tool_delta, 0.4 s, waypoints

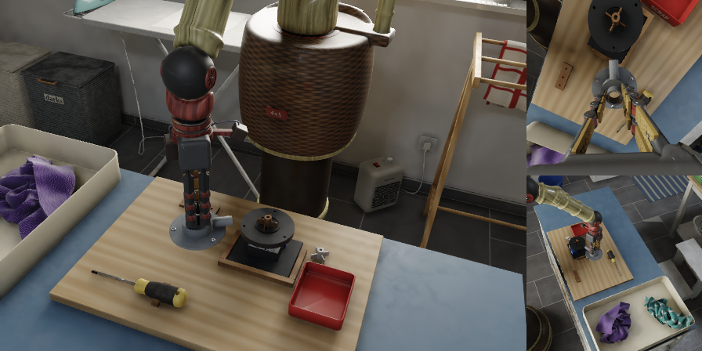R -99 611 724, 1 100 1, 22 1 -98, 30. Camera 759, 2 59 81, 100 -4 0

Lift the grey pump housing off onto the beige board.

R460498565500499498470
